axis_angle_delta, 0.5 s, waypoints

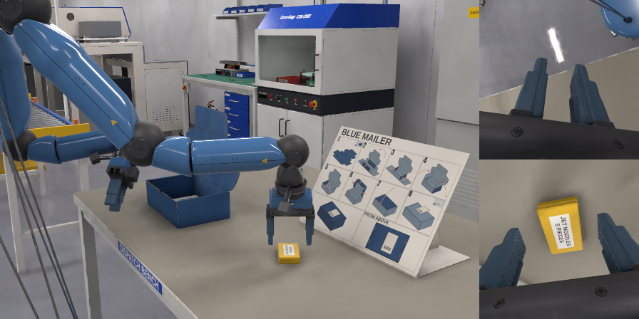R 583 -441 865, 11 17 -98, -85 53 0, 78. L 280 -32 883, -46 -54 -70, 43 55 -71, 27. Base. Camera -66 -1380 1342, 47 85 -24, 87 -49 -1

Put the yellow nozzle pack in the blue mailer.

right position: 1.6 2.9 -4.6
left position: 0.0 0.0 0.0
base: 0.0 0.0 0.0
